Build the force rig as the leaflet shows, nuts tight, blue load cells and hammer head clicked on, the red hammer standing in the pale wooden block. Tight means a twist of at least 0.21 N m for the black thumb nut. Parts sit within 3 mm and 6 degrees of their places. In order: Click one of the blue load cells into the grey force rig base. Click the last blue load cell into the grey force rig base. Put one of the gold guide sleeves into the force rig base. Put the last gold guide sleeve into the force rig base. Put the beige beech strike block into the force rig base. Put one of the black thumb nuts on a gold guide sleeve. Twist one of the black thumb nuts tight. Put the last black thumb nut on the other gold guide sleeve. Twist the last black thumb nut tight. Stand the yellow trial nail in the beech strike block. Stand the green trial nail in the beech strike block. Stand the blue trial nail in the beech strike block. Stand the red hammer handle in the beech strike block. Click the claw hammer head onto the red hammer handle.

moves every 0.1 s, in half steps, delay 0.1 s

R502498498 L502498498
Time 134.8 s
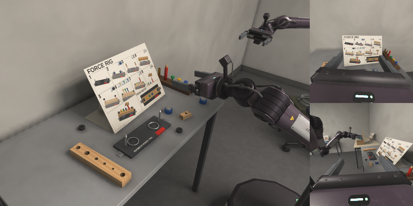C534 R625592531434507425425498566110e745570549 L530594427432518571572502569110e639621371

B503502502
B510506507
B519511514
B529516520
L490506498 B537522526
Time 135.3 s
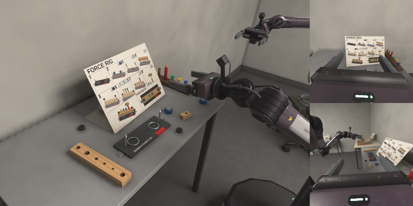C534 R617591530436507423423498564110e738571551 L525593424429518568570502571110e636621371

B543526531
B548529534
B551531536
B551531537
B550531537
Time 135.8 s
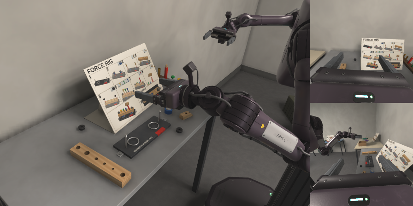C534 R574592524446507416416499554110e696571560 L497594407422519559561502580110e615621368

B548529535
B543526531
B537522527
B530518522
B521512515
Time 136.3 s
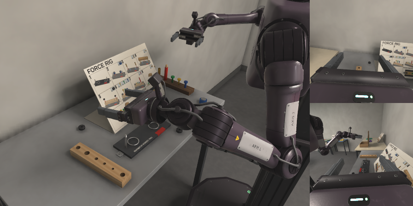C534 R536592512457507410410499543110e651570563 L473594386415519549551502586110e596621363

B511507508
hold
hold
hold
hold
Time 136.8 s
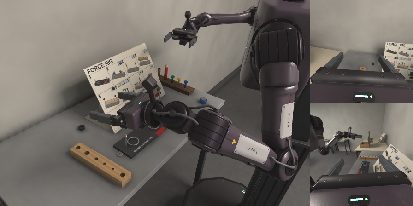C534 R531591509459507409409498541110e640570563 L471594383414518548549502587110e591621361

hold
hold
hold
hold
hold
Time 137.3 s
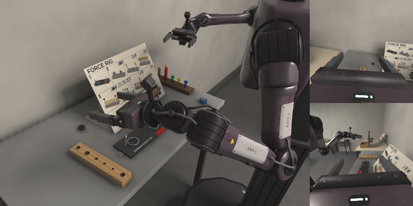C534 R530592509459507409409499541110e640570563 L470594383414519547549502587110e591621361

hold
R500500498
R496506494502502498500
R491518488504506498500
R485532479504508496500e492506500
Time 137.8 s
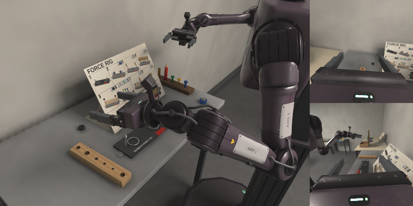C534 R530592509458508409409499542110e640571563 L470594383414519547549502587110e591621361

R479548471506512492500e488506501
R471558467510516490500e488510499
R470568461513520489500e484514499
R470572455515522489500e482514499
R474578453515524487500e478514499
